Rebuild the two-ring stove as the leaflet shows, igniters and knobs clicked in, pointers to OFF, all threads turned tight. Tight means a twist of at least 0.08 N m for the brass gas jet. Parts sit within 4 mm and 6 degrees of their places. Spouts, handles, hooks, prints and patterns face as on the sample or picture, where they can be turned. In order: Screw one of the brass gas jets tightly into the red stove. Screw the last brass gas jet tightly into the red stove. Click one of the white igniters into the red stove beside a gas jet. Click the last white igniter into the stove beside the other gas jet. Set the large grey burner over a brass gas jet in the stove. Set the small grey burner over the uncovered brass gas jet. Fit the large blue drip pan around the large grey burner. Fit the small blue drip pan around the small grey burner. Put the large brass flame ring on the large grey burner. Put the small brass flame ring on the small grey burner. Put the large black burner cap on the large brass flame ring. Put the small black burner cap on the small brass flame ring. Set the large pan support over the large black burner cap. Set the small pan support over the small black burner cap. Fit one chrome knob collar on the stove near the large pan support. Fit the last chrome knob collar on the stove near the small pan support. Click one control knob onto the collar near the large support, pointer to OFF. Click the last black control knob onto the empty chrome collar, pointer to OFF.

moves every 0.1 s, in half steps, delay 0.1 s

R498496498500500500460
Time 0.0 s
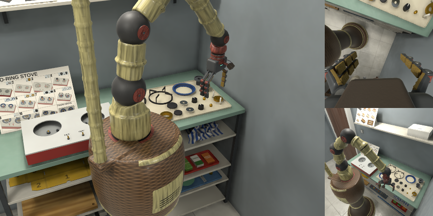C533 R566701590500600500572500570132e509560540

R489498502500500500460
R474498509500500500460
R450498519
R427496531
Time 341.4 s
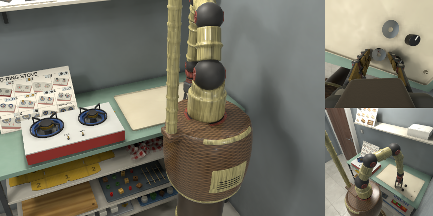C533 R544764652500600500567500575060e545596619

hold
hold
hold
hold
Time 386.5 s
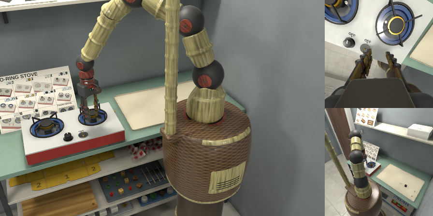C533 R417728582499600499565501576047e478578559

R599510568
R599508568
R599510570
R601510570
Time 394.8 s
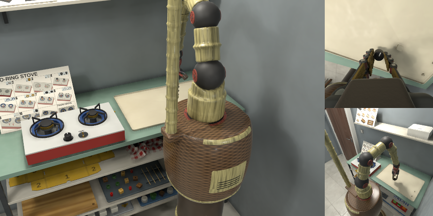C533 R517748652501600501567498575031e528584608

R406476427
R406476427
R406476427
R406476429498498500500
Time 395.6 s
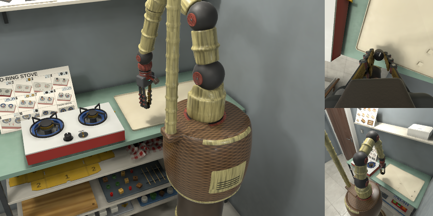C533 R478739624502600501566498575031e506576587

R406476429
R405474431
R406476429
R406476429
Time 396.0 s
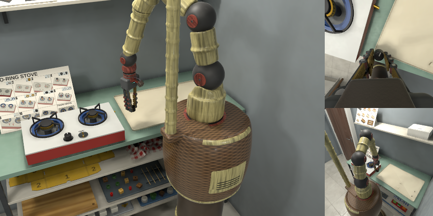C533 R459735609502600501566498575031e497574577

R406476429
R404474429
R406476427
R406476427
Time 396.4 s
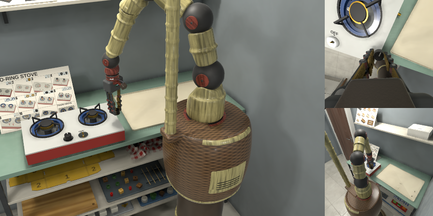C533 R440731595501600501566498575031e489574567

R404476429
R404480429
R404486429498498502500
R411502430
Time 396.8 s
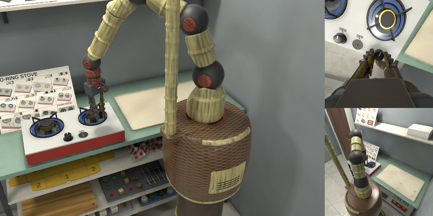C533 R423727582501600501566498575031e481575558

R420518439
R444534457
R469540475
R490530490
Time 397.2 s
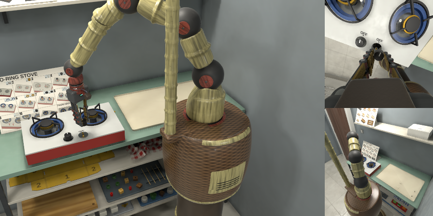C533 R405729569501600501565499576031e472582552

R500516498
hold
hold
hold
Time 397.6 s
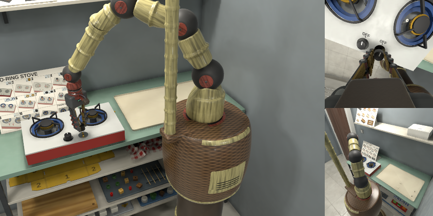C533 R403735568500600500565500576031e469586552

hold
hold
hold
R506496501
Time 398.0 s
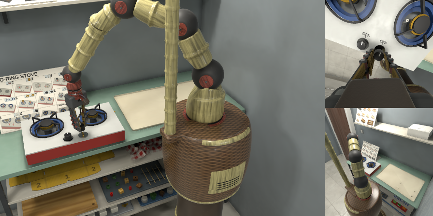C533 R403735567500600500565500576031e469586552

hold
hold
hold
hold
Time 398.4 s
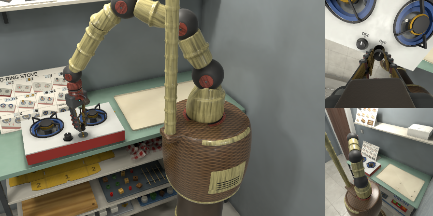C533 R403735568500600500565500576031e469586552

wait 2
R506510499
R506522501500498502500
R506526499
R502518500500498502500
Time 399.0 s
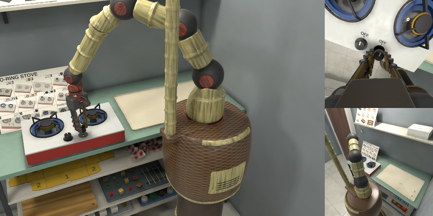C533 R403739568500600500565500576031e468587553

R504516497500498500500
R504514499
R504512499
R504508499
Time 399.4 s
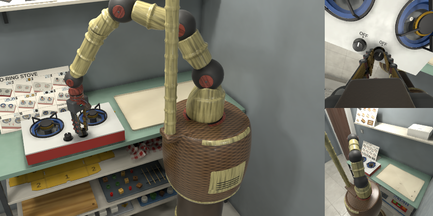C533 R403742568500600500564500577032e467590553

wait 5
R504496497500500500512
hold
hold
hold
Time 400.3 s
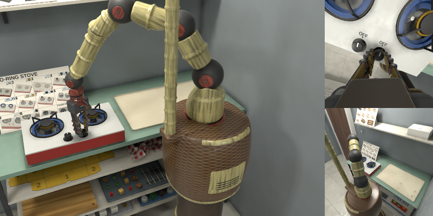C533 R403744568500600500564500577031e466591553

hold
hold
hold
hold
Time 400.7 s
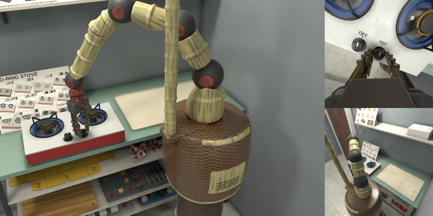C533 R404744568500600500564500577044e466591553

hold
hold
R502486500
R502476500
R502470502
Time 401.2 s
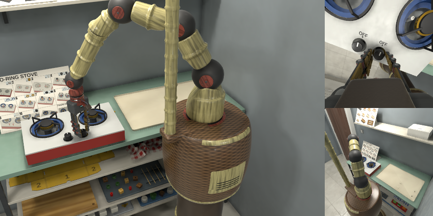C533 R403744568500600500564500577044e466590553

R502474502
R502482500
hold
hold
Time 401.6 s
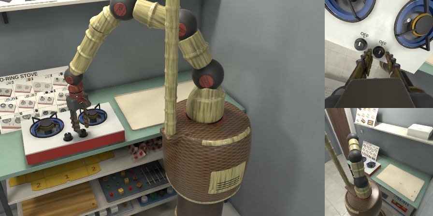C533 R403739568500600500564500577044e468588553

R502496500500500500466
hold
R504496499
hold
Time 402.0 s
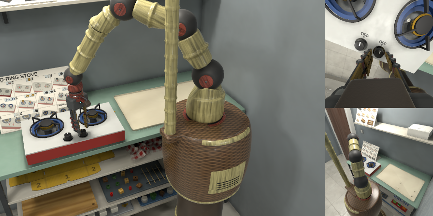C533 R403739568500600500564500577044e468588553

hold
hold
hold
hold
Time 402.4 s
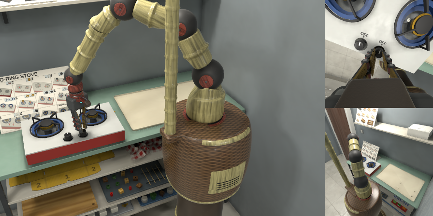C533 R403739568500600500564500577023e468588553

hold
R502502500
R504508499
R506512497
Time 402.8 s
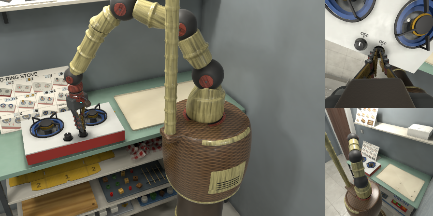C533 R403739568500600500564500577009e468588553

R506512497
R508518497
R510526496
R511532496
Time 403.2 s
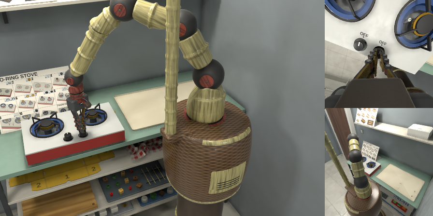C533 R403740568499600500564500577009e467589553

R513538496
Re473524507
hold
R510526496
